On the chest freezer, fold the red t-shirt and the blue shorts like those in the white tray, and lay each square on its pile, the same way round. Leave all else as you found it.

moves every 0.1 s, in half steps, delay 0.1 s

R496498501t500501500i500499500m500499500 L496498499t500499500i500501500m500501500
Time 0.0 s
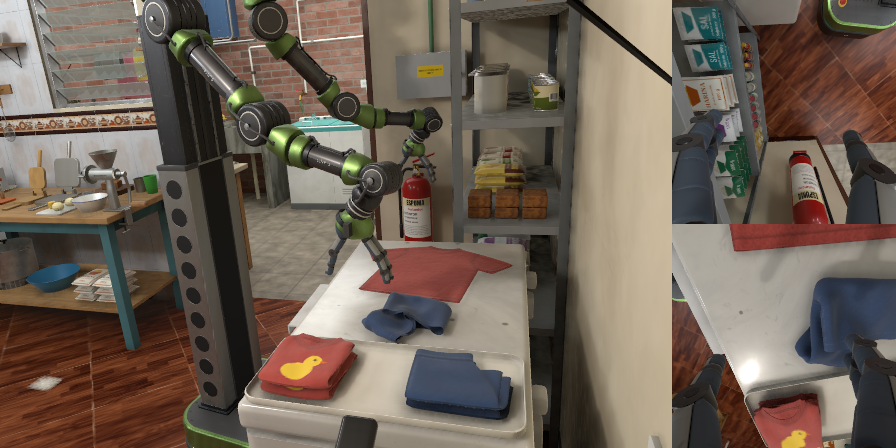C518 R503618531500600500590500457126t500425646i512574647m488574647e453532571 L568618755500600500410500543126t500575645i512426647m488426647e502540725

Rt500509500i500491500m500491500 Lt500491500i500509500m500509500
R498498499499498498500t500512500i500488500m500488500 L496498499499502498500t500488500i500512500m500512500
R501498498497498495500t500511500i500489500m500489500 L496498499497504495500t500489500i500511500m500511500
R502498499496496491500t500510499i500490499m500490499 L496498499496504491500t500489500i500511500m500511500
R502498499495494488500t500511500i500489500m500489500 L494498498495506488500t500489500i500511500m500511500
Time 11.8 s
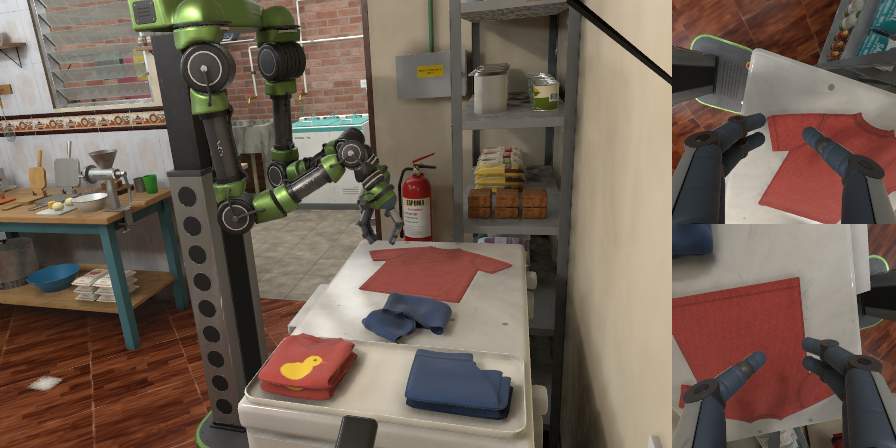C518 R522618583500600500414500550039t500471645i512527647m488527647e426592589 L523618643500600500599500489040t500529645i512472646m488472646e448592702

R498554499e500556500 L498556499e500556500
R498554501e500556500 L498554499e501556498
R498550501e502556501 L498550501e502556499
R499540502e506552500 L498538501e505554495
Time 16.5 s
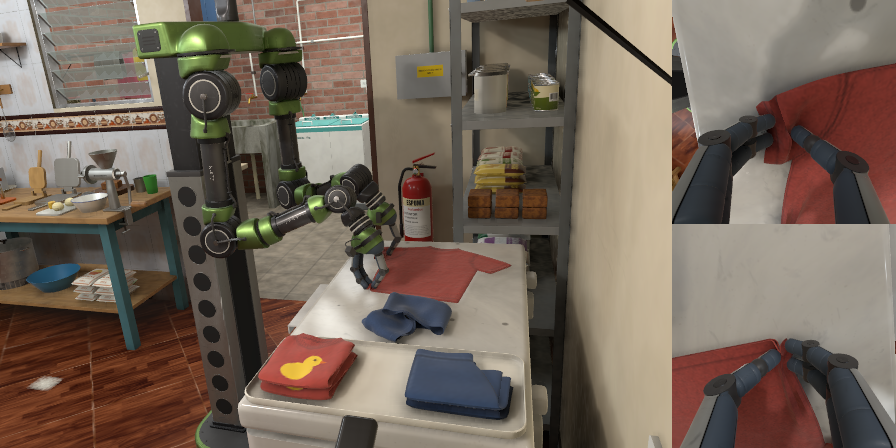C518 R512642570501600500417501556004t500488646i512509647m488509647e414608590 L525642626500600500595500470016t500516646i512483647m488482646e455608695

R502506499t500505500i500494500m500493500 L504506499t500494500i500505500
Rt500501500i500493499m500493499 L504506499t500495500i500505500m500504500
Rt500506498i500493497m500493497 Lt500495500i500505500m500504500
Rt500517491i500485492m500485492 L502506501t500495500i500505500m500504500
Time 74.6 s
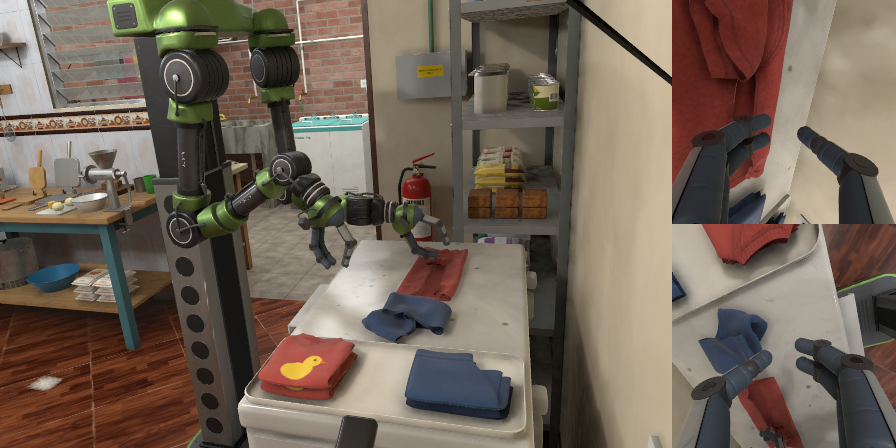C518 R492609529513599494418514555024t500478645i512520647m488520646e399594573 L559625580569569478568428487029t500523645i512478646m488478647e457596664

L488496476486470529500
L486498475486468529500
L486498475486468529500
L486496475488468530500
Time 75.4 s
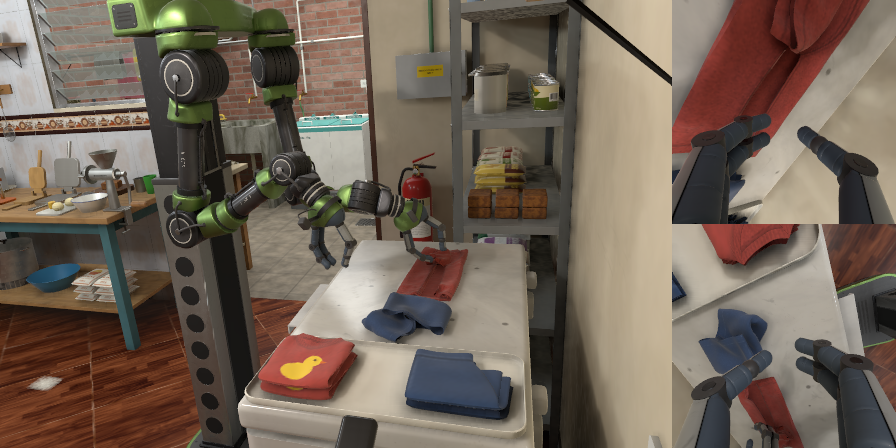C518 R492609529513599494418514555024t500478645i512520647m488520646e399594574 L554625572550586487586454523029t500523645i512478646m488478647e466593649

L485498473488468528500
L485498473488466528500
L485500473492466527500
L485504473494464528500
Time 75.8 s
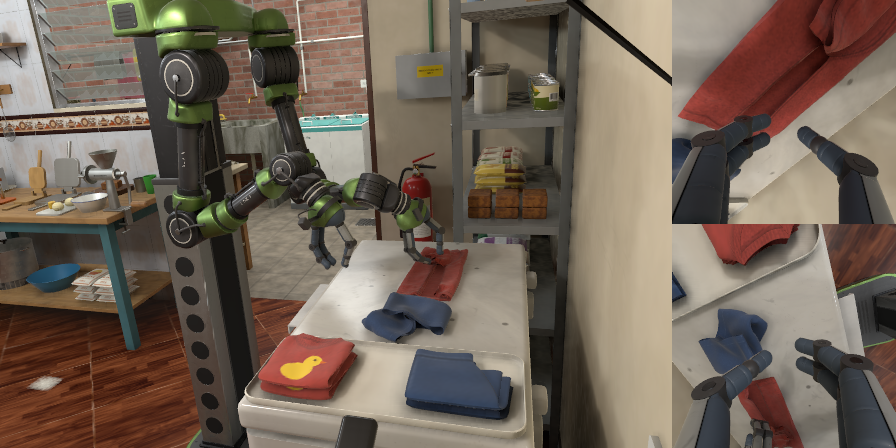C518 R492609529513599494418514555024t500478645i512520647m488520646e399594574 L552625568537592488586470541029t500523645i512478646m488478647e471589640

L483508470497464526500
L481510470499462527500
L479514469499462525500
L479516469499462525500
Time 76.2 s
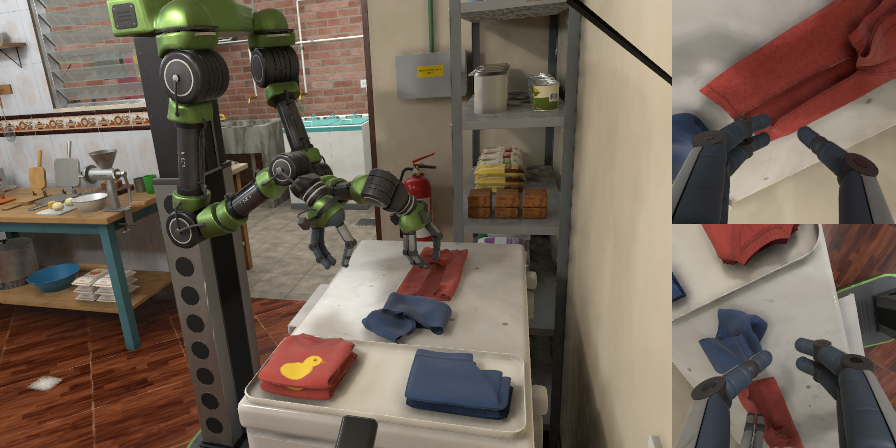C518 R492609529513599494418514555024t500478645i512520647m488520646e399594574 L549627563525596492579484559029t500523645i512478646m488478647e477584630

L479520469499462525500
L481522470499462527500
L481522472499464525500
L482522476498468522500
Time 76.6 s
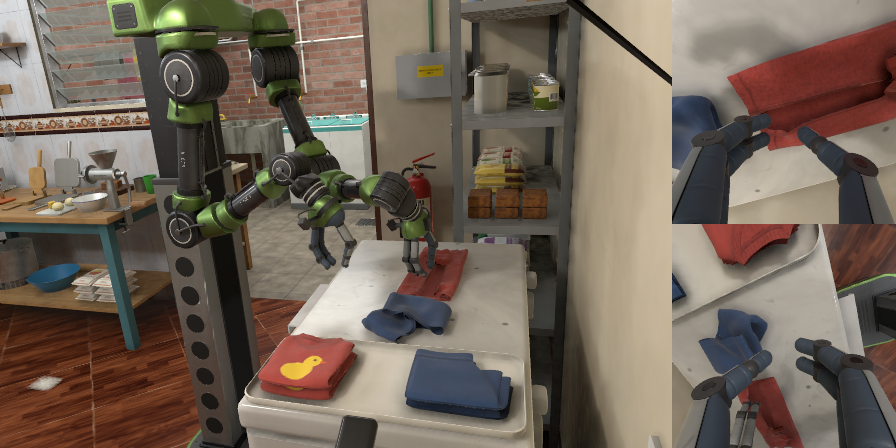C518 R492609529513599494418514555024t500478645i512520647m488520646e399594574 L546630557513599496566494574029t500523645i512478646m488478647e482577621

L483518479499474518500
L486514484498478514500
L491508489499484510500
L493506494500490508500
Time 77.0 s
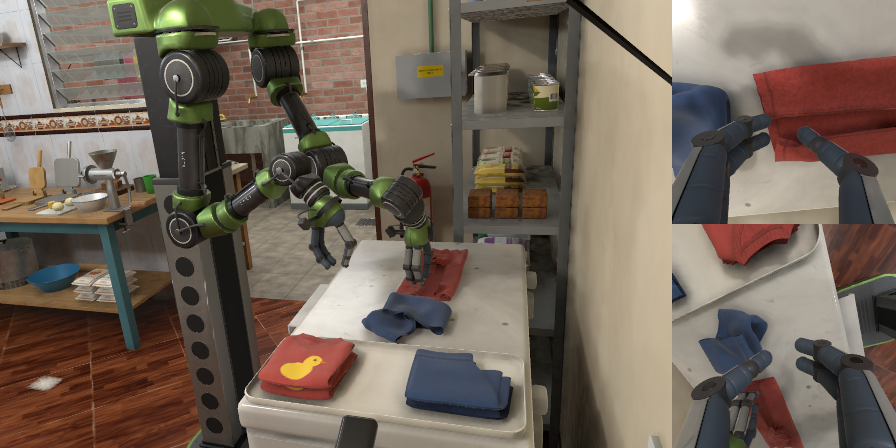C518 R492609529513599494418514555024t500478645i512520647m488520646e399594574 L543633553502600497554501584029t500523645i512478646m488478647e487569614

L497502497499494504500
hold
hold
hold
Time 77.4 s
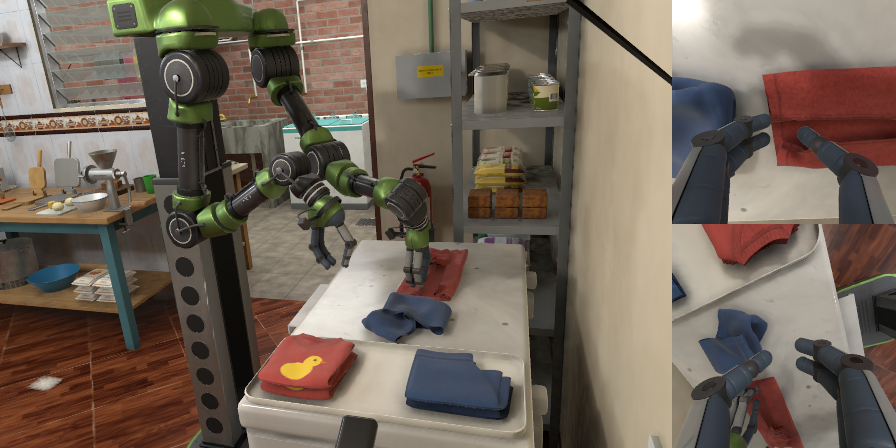C518 R492609529513599494418514555024t500478645i512520647m488520646e399594574 L542634552499600497549503587029t500523645i512478646m488478647e489567612

L497500503
L496502501502500501500
L494508500504498499500
L492510498507498498500
L493514496507496496500
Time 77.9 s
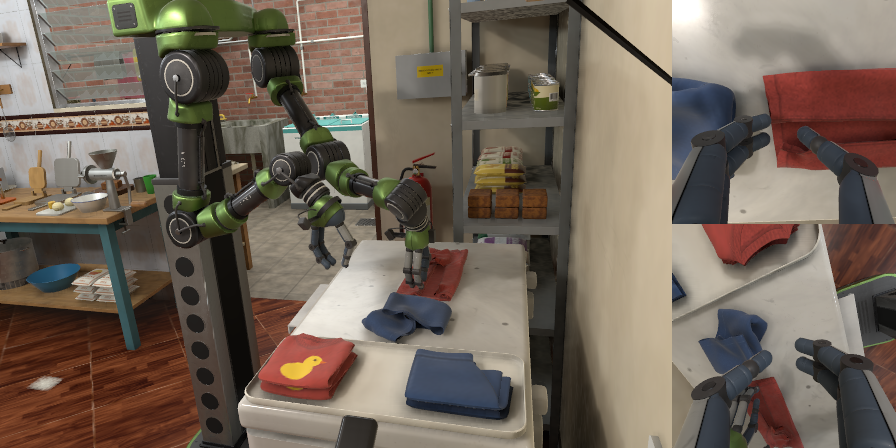C518 R492609529513599494418514555024t500478645i512520647m488520646e399594574 L542635552499600498549502587029t500523645i512478646m488478647e489566611

L493516496507498496500
L495516496507496496500
L494516500509496498500
L496516501
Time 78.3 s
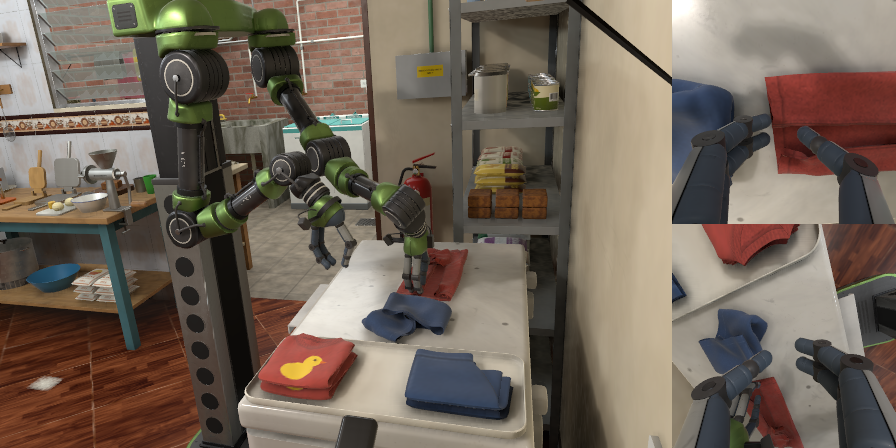C518 R492609529513599494418514555024t500478645i512520647m488520646e399594574 L541638551501600502547498588029t500523645i512478646m488478647e489562607

L497516503
L497518503
L497516503
L497512503
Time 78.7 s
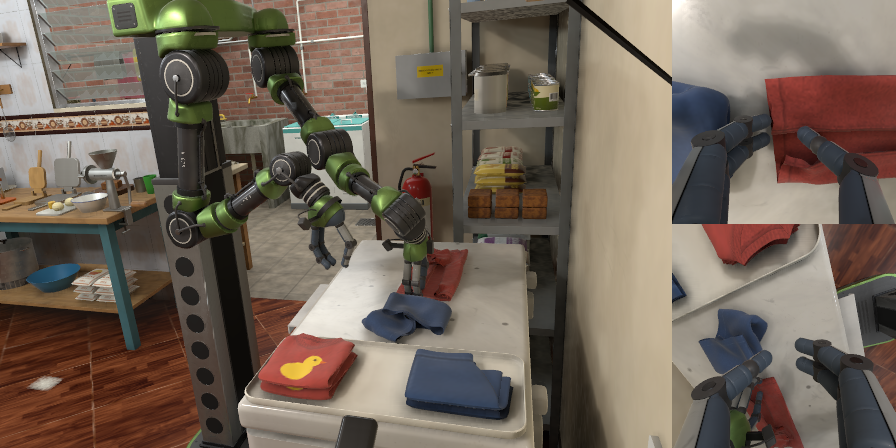C518 R492609529513599494418514555024t500478645i512520647m488520646e399594574 L541641551501600505546495589029t500523645i512478646m488478647e491557603

L499508504
L499504502
hold
hold
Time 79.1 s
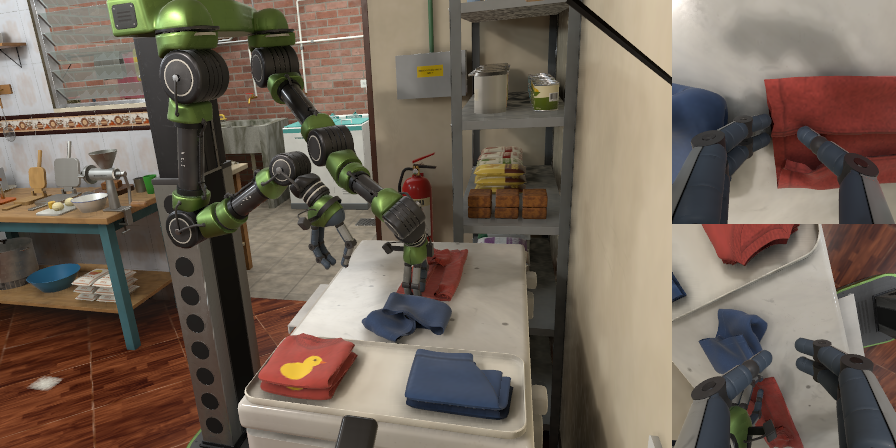C518 R492609529513599494418514555024t500478645i512520647m488520646e399594574 L540642551501600505546495589029t500523645i512478646m488478646e492554602

hold
hold
L500504506t500497500i500503500m500503500
L501502511t500496500i500504500m500504500
L503502513i500504500
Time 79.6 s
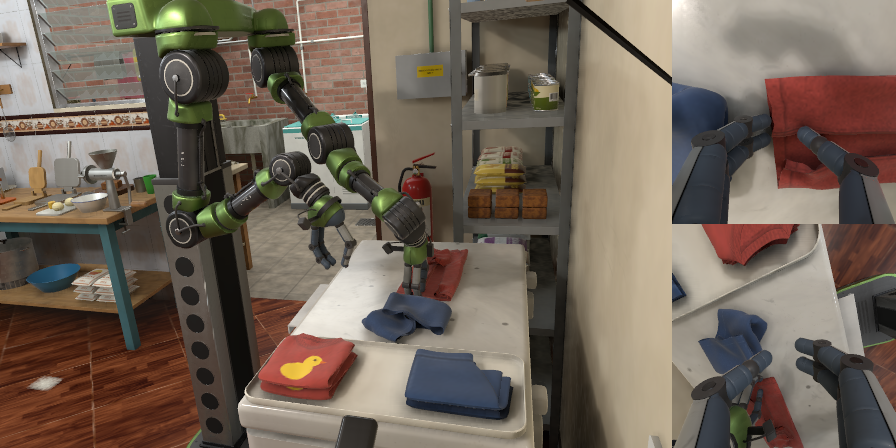C518 R492609529513599494418514555024t500478645i512520647m488520646e399594574 L541642551501600505546495589028t500523645i512478646m488478646e492553601

L503502513t500496500i500504500m500504500
L503502513t500496500i500504500m500504500
L503502513i500504500m500504500
L503502513t500497501i500504500m500504500
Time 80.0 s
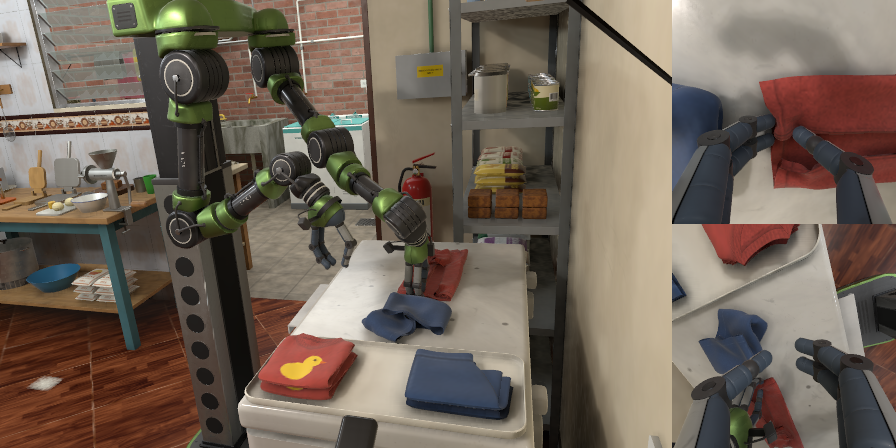C518 R492609529513599494418514555024t500478645i512520647m488520646e399594574 L541642552501600505546495589018t500518645i512483646m488483646e492556603

L503502513t500498501i500504500m500504500
L503502513t500498501i500504500m500504500
Lt500497501i500505500m500504500
L501502511t500497501i500505500m500504500
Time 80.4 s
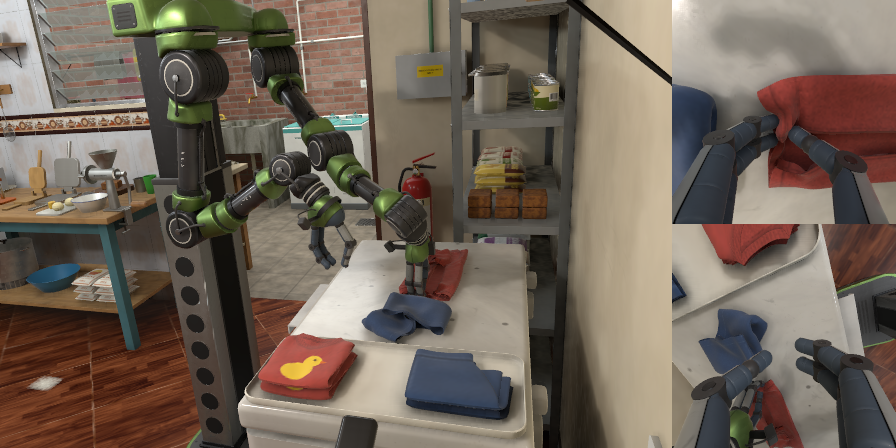C518 R492609529513599494418514555024t500478645i512520647m488520646e399594574 L542642554501600505546495589009t500513645i512487647m488487646e491559605

Lt500497501i500505500m500505500
Lt500496501i500506500m500505500
Lt500496501i500506500m500506500
Lt500500499i500507499m500506499
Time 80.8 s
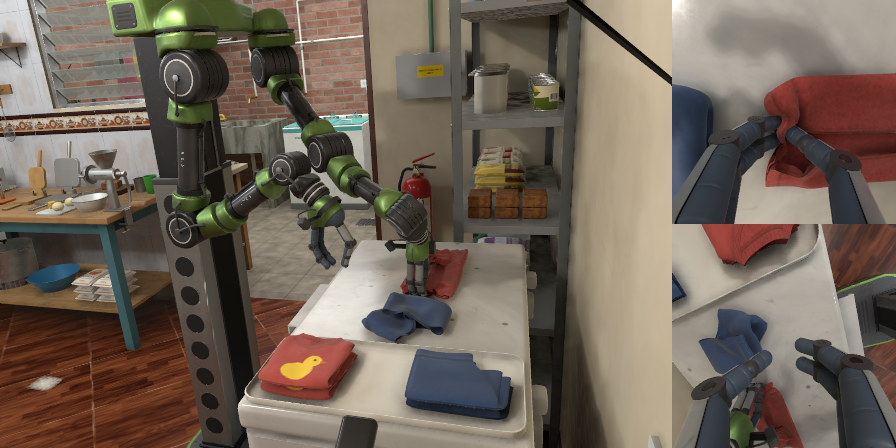C518 R492609529513599494418514555024t500478645i512520647m488520646e399594574 L542642554501600505546495589003t500510646i512490647m488490647e491560606

Lt500500499i500508498m500507499
Li500509498m500508498
L497504503t500499500m500508499
Lt500494498i500507497m500506497
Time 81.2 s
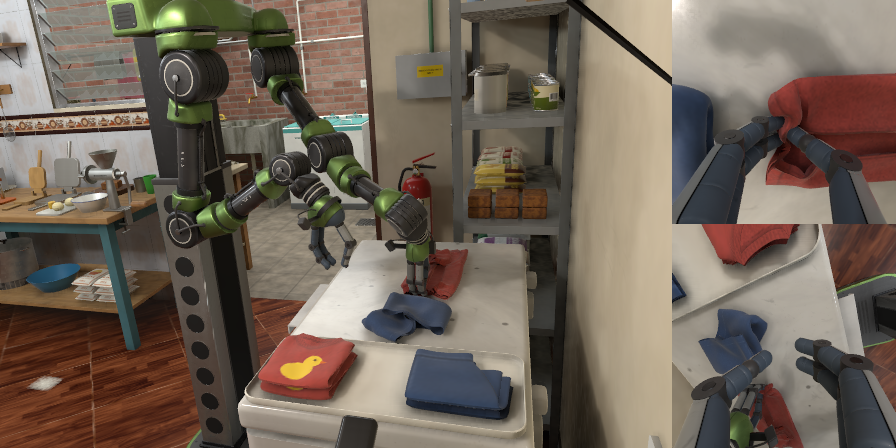C518 R492609529513599494418514555024t500478645i512520647m488520646e399594574 L542642554501600505546495589001t500512646i512493648m488493648e491560606

Lt500483492i500514493m500514493
Lt500474485i500522488m500521488
Lt500472484i500523487m500522488
hold
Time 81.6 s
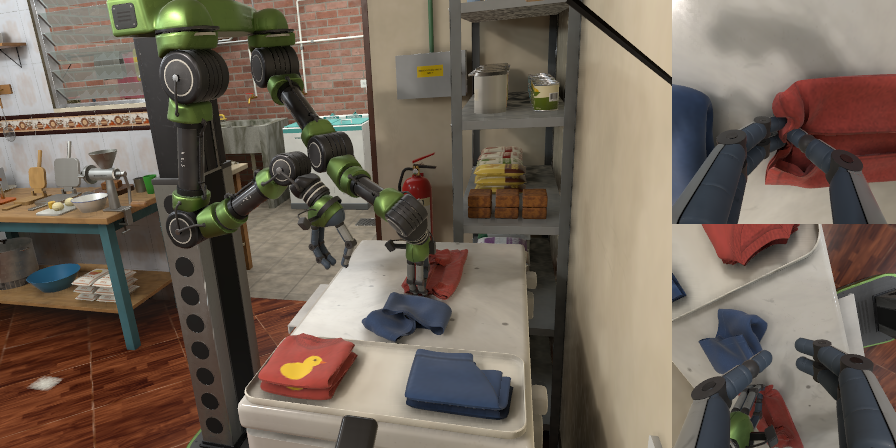C518 R492609529513599494418514555024t500478645i512520647m488520646e399594574 L542642554501600505546495589000t500510645i512495647m488496647e491560606

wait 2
L497500503
L498498506498502499500
L498494506
L500488508496504501500
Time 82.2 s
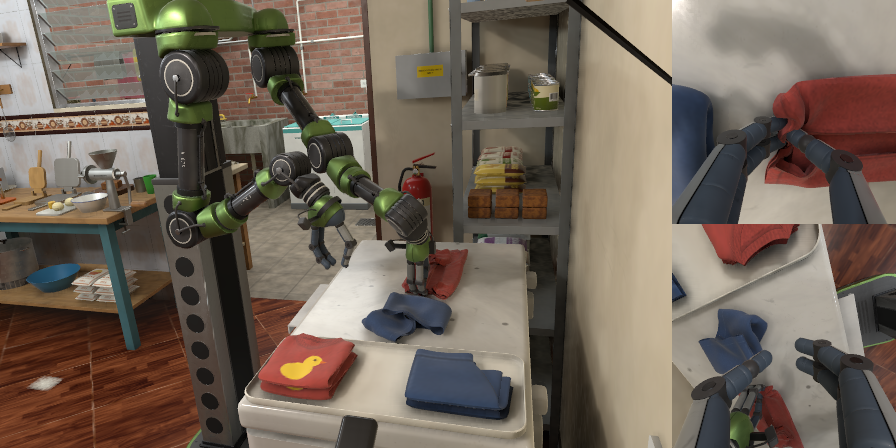C518 R492609529513599494418514555024t500478645i512520647m488520646e399594574 L542642554502600505546495588000t500510645i512495647m488496647e491560606

L501480511493504502500
L503472513491506504500
L502466515489506503500
L503460518486506504500
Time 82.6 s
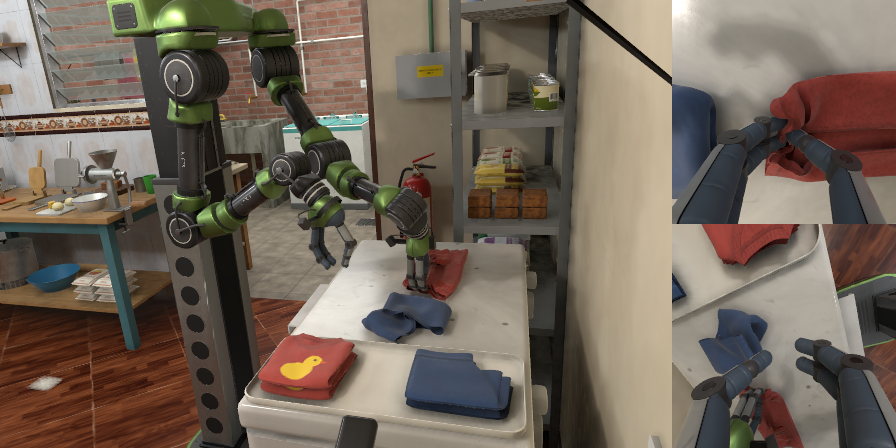C518 R492609529513599494418514555024t500478645i512520647m488520646e399594574 L543639555500600501549499587000t500510645i512495647m488496647e489566611

L505456520484508504500
L506454524484508506500
L507454527484510506500
L508456529484510506500
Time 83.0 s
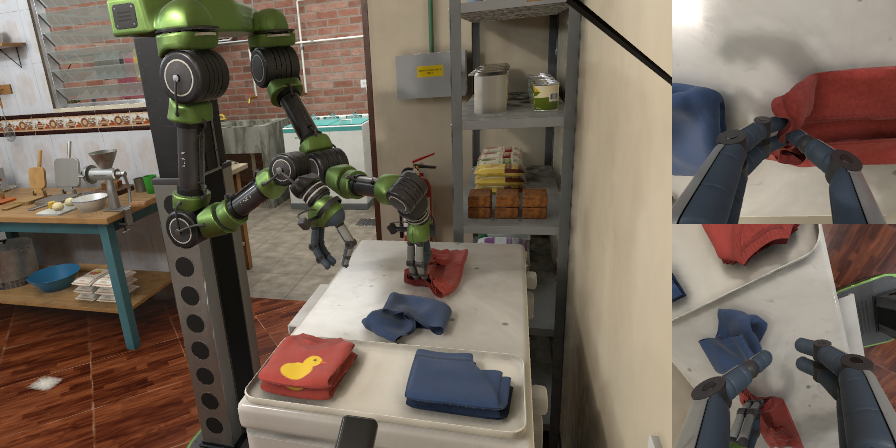C518 R492609529513599494418514555024t500478645i512520647m488520646e399594574 L544632558498600493552507585000t500510645i512495647m488496647e487572618

L510458532484508504500
L511458534484504504500
L512460539484502504500
L512460541486502504500
